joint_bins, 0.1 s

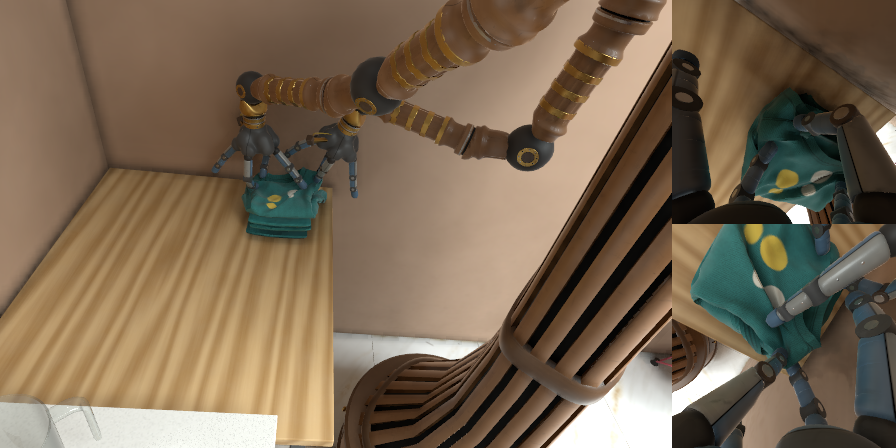R joints -24 3 5 94 2 -77 77, 631 -43 115, 32 15 -94, 52 -85 4, 0, tips 0 -6 182, 116 0 177, 0 13 183, -123 0 175. L joints -29 44 48 39 -31 -78 115, 760 77 83, -6 -3 -100, 44 -90 0, 39, tips 0 32 174, 138 0 164, 0 -27 173, -138 0 164. Torso joints 636. Camera -48 805 827, 44 -64 -63, -76 -64 12

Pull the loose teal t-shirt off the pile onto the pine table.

128 128 128 128 128 128 128 0 128 128 128 128 128 128 128 128 128 128 128 128 128 127 128 130 128 127 127 42 128 126 128 126 128 129 128 128 128 129 128 129 128
